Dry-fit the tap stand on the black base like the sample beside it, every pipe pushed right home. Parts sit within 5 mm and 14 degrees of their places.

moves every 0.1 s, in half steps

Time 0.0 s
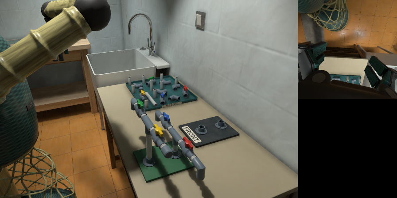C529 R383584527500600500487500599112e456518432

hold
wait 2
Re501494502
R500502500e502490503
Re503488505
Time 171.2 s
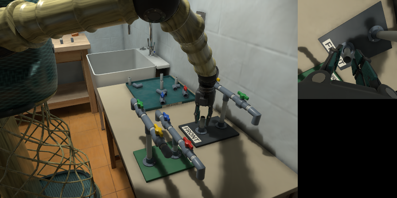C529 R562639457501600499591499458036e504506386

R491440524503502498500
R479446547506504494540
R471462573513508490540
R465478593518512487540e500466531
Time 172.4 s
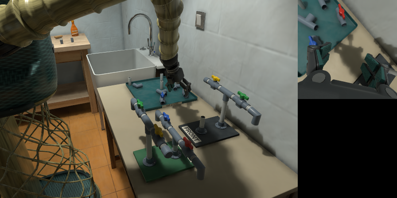C529 R541629511531591529578494438093e505491412

R463508601523514484500e525584511
R464508603523512484500
R464510603522512482500
R461512602522514482500
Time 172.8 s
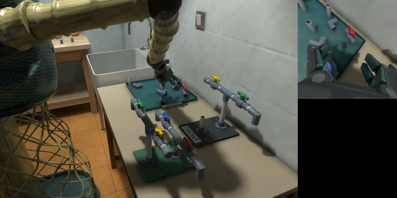C529 R531631536545580539570495429093e510509417

R461516602522514482500
R463518599522514482500
R466522588521512485500
R471524573518510487500
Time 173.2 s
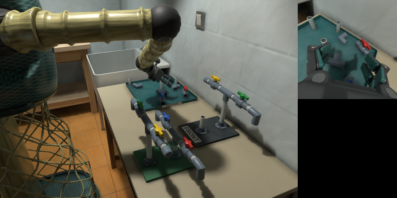C529 R523635555557568546563499422093e511528430

R483524550511506491500
R491524528506504494500
R497514511
hold
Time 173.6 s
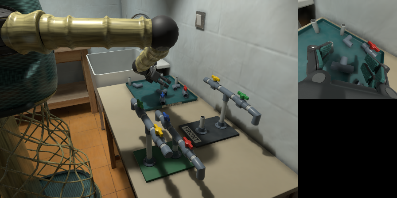C529 R521639561561564547561500421093e511537437

hold
hold
hold
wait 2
R500518500
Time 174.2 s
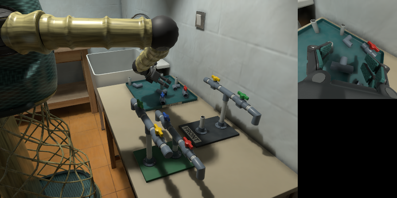C529 R522639561561564547561500421093e511537437

R500534500499498498500
R498542501
R498540501
R497540499
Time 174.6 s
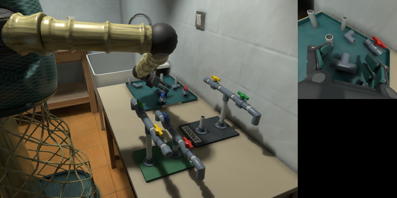C529 R521648561561564547562499421093e510543438

R500536500
R498532501
R498524501
R500512500
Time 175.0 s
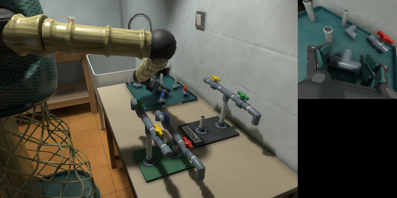C529 R521654561561564547562499421093e510548439

hold
hold
R498500501498500501460
R498500501498500501460
R500498500500500500460
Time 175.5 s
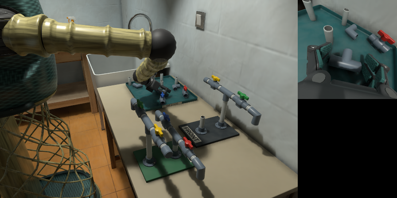C529 R521655561560565547562499421093e510548439

hold
hold
hold
R500502500500500500460
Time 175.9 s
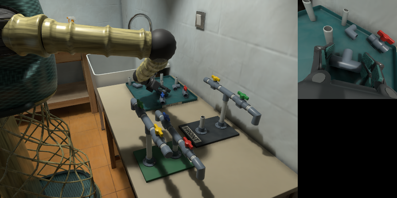C529 R521654561560564547562499421079e510548439

R498502501500500500490
R498502501500500500490
R498502501500500500490
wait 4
R500476500
R499452498497498499500
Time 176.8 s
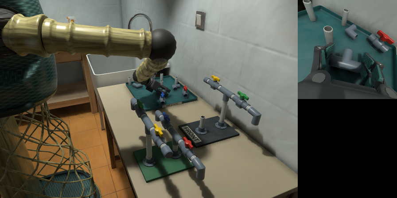C529 R521653561561564547562499421079e510547439

R504432491490490494500e507422496
R508426479482480490500
R515430463473470486500
R519442449466462483500
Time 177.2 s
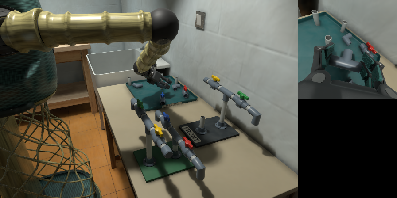C529 R523638557559566547571486431079e511528436

R522452440463460480500
R524460435463460480500
R525466432463460480500
R525470429463460480500
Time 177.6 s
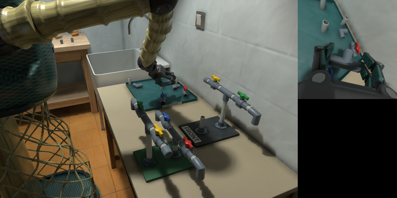C529 R528629543555570547583460462079e508505432

R526476426463460480500e471394506
R526478426463460480500e466398513
R526480426461460481500e465408516
R528484425461460481500e465416516
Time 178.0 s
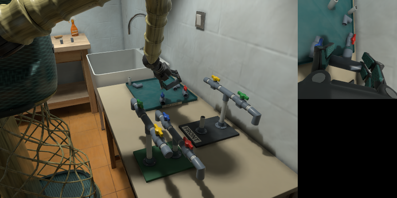C529 R533625527552574543582442501079e502485433

R529486424463460480500e466426520
R527488424463460480500
R527488424463460480500
R527490424463460480500
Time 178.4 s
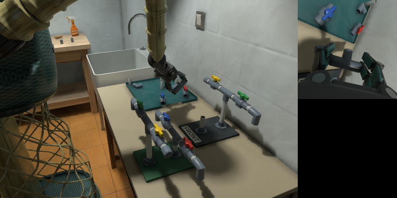C529 R539622511550577538566437540079e496471435

R528492425463460480500
R528494425463460480500
R528496425464462479500
R527496424464462479500
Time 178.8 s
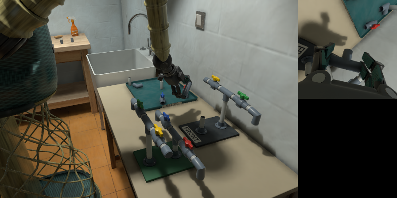C529 R545620495551579533540444573079e491463438

R525500425463460480500
R527500424463460480500
R528502425464460479500
R526504426464460479500
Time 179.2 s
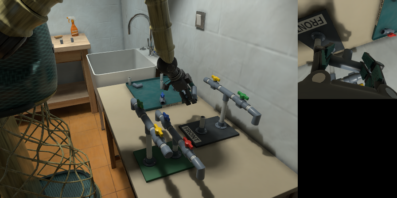C529 R550621478554579528507463593079e489461441

R526508426464462479500
R524508427464462479500e498508536
R523512433466464483500
R520514444470470485500
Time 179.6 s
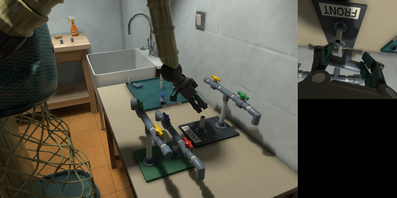C529 R556623463558578524475489596079e489462445

R517518458479480489500
R510520471489490493500
R505514485
hold
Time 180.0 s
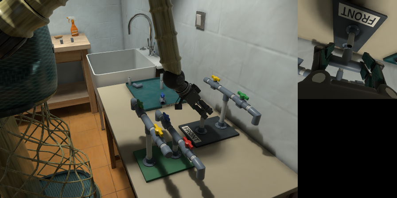C529 R559626456560577522466500594079e491466448

R498498501500500500500
hold
R498500501
hold
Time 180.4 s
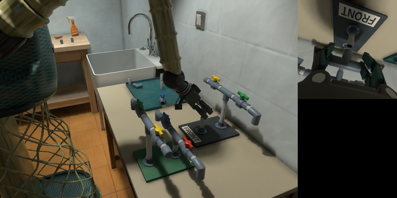C529 R558626456560577522466500594079e491466448

hold
hold
R498508501499498503500
R499516503
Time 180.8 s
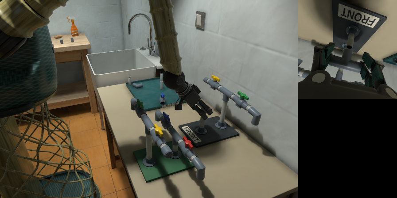C529 R558628456559578522465500594079e491467448

R499520503499498503500
R498518501
R500514500498500501500
R500510500
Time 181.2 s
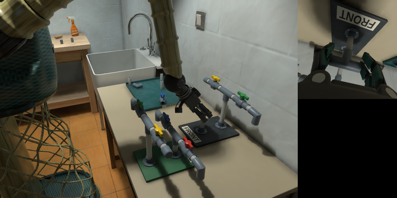C529 R558631456558578522464500593079e493470448

R498508501
hold
hold
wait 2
R500512500
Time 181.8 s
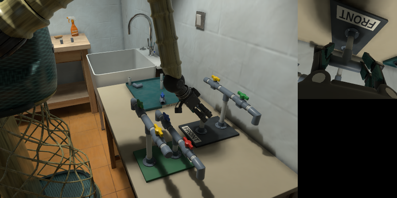C529 R558631456559578522464501593079e493470449

R500516500498500504500
hold
hold
R500516500
hold
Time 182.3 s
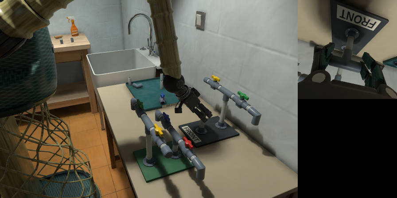C529 R558631456559577522464501593079e493471450

hold
R500520500
R500524500498500508500
R500526500
hold
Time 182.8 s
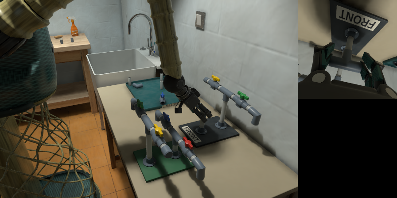C529 R558632456559578522464501593080e493471449

hold
R500510500
hold
hold
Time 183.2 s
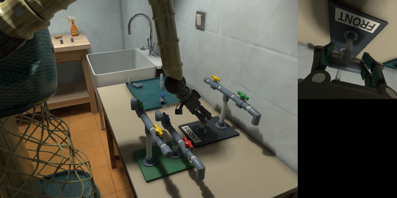C529 R558634456557579522464500593080e494472448

hold
hold
R500506500497502502500
R500508500496502505500
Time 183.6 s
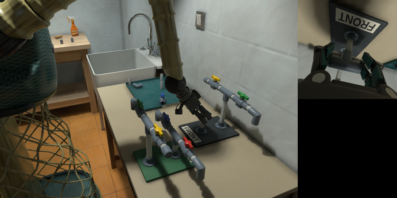C529 R558634456557580521465501594080e494472449

R500512500497502507500
R502518499497502507500
R501526497
R499532498498500504500
